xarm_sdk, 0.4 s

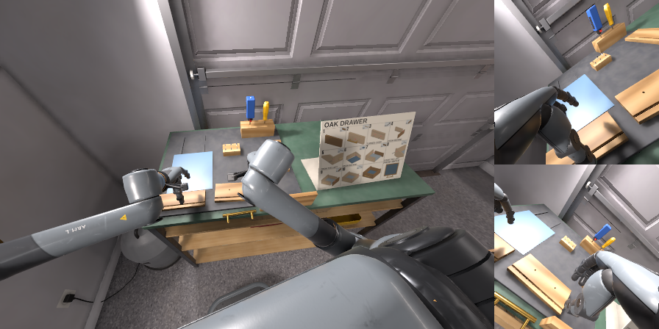R 431 -163 191, 0 -4 -100, 98 -19 1, 36, tips 17 20 123, 26 73 125, 6 73 124, -15 73 121. L 529 87 110, 2 -7 -100, -98 21 -4, 62, tips 17 7 123, 28 -99 125, 6 -44 75, -13 -40 66. Base. Camera 124 -26 634, 62 -22 -75, -33 -94 0
right.set_servo_cartesian([431.3, -162.8, 190.6, 179.4, 2.2, 79.3])
right.set_gripper_position(322)
right.move_thumb(17.2, 20.0, 123.4)
right.move_index(25.9, 72.8, 125.1)
right.move_middle(5.6, 72.9, 124.5)
right.move_ring(-14.9, 73.2, 120.9)
left.set_servo_cartesian([528.9, 87.1, 109.9, -178.0, -3.5, -102.5])
left.set_gripper_position(549)
left.move_thumb(16.7, 6.9, 123.5)
left.move_index(28.4, -99.3, 124.7)
left.move_middle(5.6, -44.0, 74.7)
left.move_ring(-13.1, -40.0, 66.3)
base.move(0.0, 0.0, 0.0)

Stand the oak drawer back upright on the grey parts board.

right.set_servo_cartesian([431.5, -162.7, 190.5, 179.4, 2.3, 79.3])
right.set_gripper_position(323)
right.move_thumb(17.2, 20.1, 123.4)
right.move_index(25.7, 72.1, 125.0)
right.move_ring(-15.1, 73.2, 120.8)
left.set_servo_cartesian([529.0, 87.1, 109.8, -178.0, -3.5, -102.5])
left.set_gripper_position(652)
left.move_thumb(16.7, 11.0, 122.5)
left.move_index(28.9, -104.1, 123.7)
left.move_middle(5.6, -67.8, 113.1)
left.move_ring(-13.6, -50.0, 99.6)
